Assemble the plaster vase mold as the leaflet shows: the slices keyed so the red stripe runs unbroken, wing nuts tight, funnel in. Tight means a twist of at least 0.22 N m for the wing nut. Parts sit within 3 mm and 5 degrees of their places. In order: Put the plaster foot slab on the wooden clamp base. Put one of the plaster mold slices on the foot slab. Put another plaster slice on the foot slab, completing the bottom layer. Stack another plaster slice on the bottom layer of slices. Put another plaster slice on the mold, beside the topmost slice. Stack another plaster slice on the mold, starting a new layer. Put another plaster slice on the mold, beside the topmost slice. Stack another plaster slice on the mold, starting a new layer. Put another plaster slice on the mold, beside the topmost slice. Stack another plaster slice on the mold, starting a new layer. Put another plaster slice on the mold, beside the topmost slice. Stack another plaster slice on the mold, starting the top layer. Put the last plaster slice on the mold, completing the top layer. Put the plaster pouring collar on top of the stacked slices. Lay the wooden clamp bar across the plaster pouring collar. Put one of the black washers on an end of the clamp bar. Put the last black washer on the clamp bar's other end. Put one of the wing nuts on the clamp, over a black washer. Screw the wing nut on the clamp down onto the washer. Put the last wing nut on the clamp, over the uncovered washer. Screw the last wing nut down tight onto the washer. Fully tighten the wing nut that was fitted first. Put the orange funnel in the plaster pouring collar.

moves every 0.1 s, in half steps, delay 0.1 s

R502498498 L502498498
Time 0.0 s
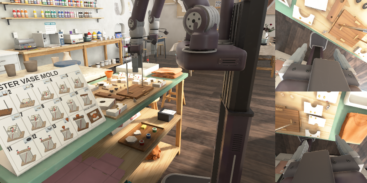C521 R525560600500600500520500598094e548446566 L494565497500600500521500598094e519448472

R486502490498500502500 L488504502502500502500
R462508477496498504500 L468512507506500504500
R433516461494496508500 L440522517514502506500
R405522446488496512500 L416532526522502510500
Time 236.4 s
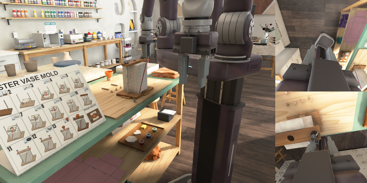C521 R508559562500600501552499586042e523443528 L531545366500600500424500565042e564442404

R464500511
R464498521
R468498525
R478500528
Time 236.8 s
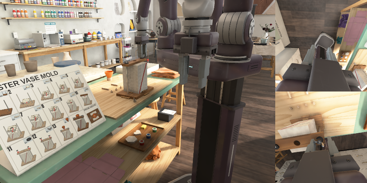C521 R501559564500600501552499586042e519444531 L531545366500600500424500565042e564442404

R490500528
R502498526
R510498526
R518498522
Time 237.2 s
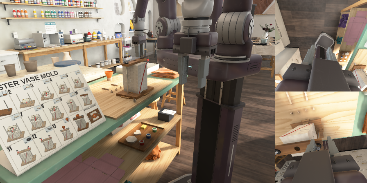C521 R499559570500600501552500586043e519446535 L531545366500600500424500565042e564442404

R524498516
R530500507
R534500497
R536500487
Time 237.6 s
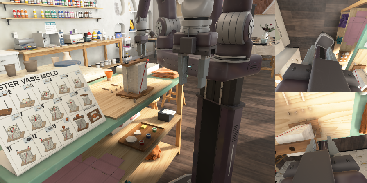C521 R504560573499600501552500586043e521445535 L531545366500600500424500565042e564442404

R536498479
R532498473
R525500470
R513500470
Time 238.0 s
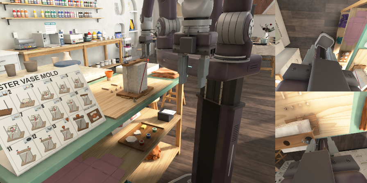C521 R511560568499600501552499586042e525444532 L531545366500600500424500565042e564442404

R500500472
R490498474
R484498476
R478498482
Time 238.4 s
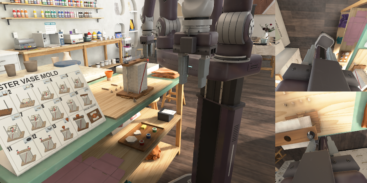C521 R510560563500600501552499585042e524443529 L531545366500600500424500565042e564442404

R472500490
R468500501
R466498509
R476498510
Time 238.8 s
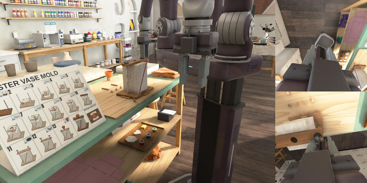C521 R505560562500600501552499586042e521443530 L531545366500600500424500565042e564442404

hold
hold
hold
hold
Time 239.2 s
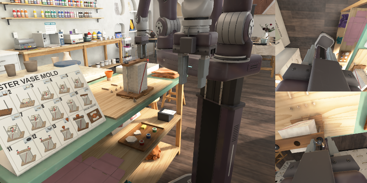C521 R502560563500600501552499586042e521444530 L531545366500600500424500565042e564442404

hold
R502498500
hold
hold
R502478500
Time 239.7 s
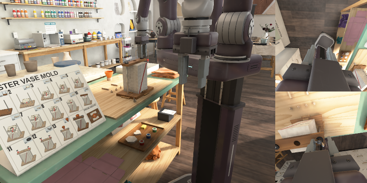C521 R503560563499600501552500586043e521444530 L531545366500600500424500565042e564442404

R496456496500502500500
R476454476500510500500
R455464451500518500483
R437480427498526500500
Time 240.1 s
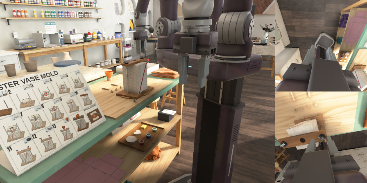C521 R498551558500600502558499582041e523440521 L531545366500600500424500565042e564442404

R426492413498532500500
R428498403498534500500
R436502395498534502500
R446506389496534502500
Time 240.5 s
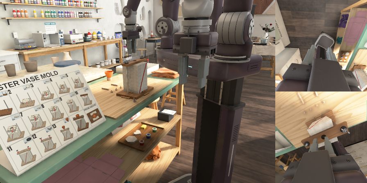C521 R483551538501600502576498565025e520439514 L531545366500600500424500565042e564442404

R452506385496532502500
R454508385496532502500
R454508385496532502500
R454510385496532502500
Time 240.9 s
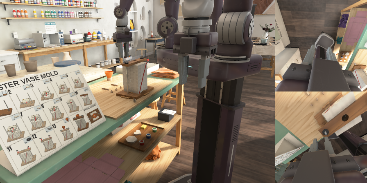C521 R473552513501600502589499546025e515440507 L531545366500600500424500565042e564442404

R456512385496532502500
R456514385496532502500
R456514385496530502500
R458514387496530502500
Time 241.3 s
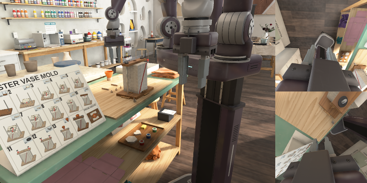C521 R463555489500600501597499524025e505443498 L531545366500600500424500565042e564442404

R460512393498530502500
R468510411498524502500
R477508436496516500500
R489504466496510500500
